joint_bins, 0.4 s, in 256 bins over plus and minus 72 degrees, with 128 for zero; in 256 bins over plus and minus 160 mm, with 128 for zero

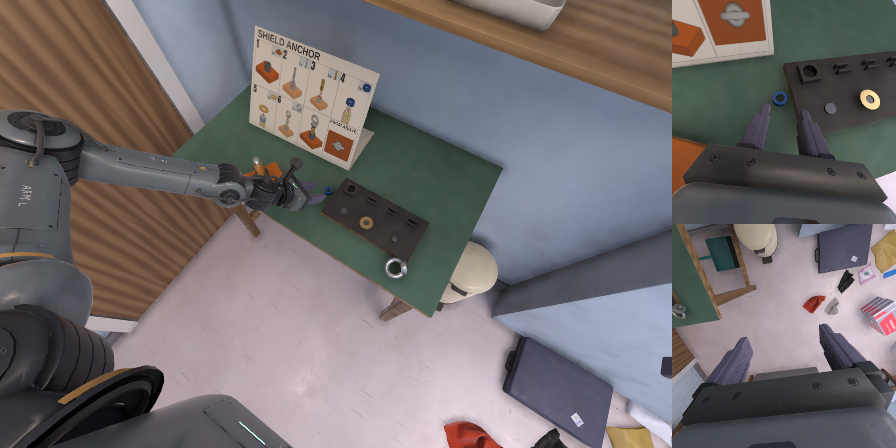R joints -26 130 18 106 -65 30 -53, 448 -437 333, 1 1 -100, 1 -100 -1, 94. L joints 75 67 -121 105 1 -20 -93, 532 315 59, 67 -26 -70, -36 -93 0, 40. Torso joints 560. Base. Head 33 66. Camera 210 33 770, 34 22 -91, 55 -84 0

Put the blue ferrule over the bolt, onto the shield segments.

128 128 128 128 128 128 128 255 134 129 128 117 120 160 112 108 128 128 128 128 128 128
